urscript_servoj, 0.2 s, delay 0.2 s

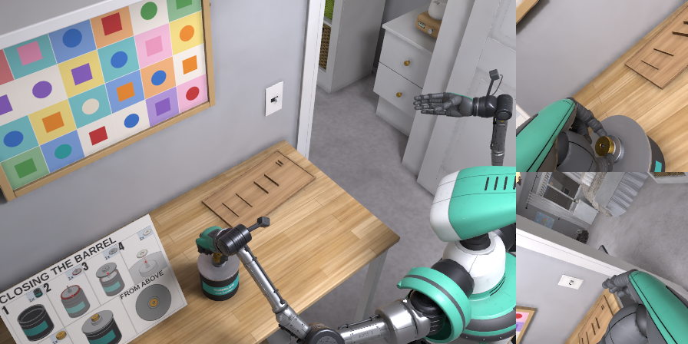R joints 50 51 32 129 -98 92 -63, 449 -291 315, 50 86 -1, 79 -47 -39, 96, tips 15 -12 123, 21 106 124, 4 106 125, -13 107 122, -28 104 102. L joints 96 68 -42 76 80 -90 -6, 583 475 149, 1 -1 -100, -99 16 -1, 12, tips 13 -27 124, 16 -64 125, 7 -45 69, -10 -41 62, -21 -41 56. Torso joints 145. Base. Camera -101 1040 1394, 48 -50 -72, -71 -70 1
servoj([0.8799, 0.8954, 0.5534, 2.2443, -1.7095, 1.6002, -1.0982]) # right
rq_move(0) # right
set_thumb([0.015, -0.012, 0.123]) # right
set_index([0.021, 0.106, 0.124]) # right
set_middle([0.004, 0.106, 0.125]) # right
set_ring([-0.013, 0.107, 0.122]) # right
set_little([-0.028, 0.104, 0.102]) # right
servoj([1.6821, 1.1864, -0.7410, 1.3195, 1.3908, -1.5655, -0.1109]) # left
rq_move(223) # left
set_thumb([0.013, -0.027, 0.124]) # left
set_index([0.016, -0.064, 0.125]) # left
set_middle([0.007, -0.045, 0.069]) # left
set_ring([-0.010, -0.041, 0.062]) # left
set_little([-0.021, -0.041, 0.056]) # left
set_torso([0.145])
set_base([0.000, 0.000, 0.0000])

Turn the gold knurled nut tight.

servoj([0.8803, 0.8959, 0.5510, 2.2438, -1.7103, 1.5990, -1.0979]) # right
servoj([1.6821, 1.1852, -0.7416, 1.3171, 1.3901, -1.5652, -0.1121]) # left
rq_move(255) # left
set_thumb([0.008, -0.044, 0.121]) # left
set_index([0.021, -0.050, 0.121]) # left
set_middle([0.007, -0.045, 0.068]) # left
set_little([-0.021, -0.041, 0.055]) # left
set_base([0.000, 0.000, 0.0001])
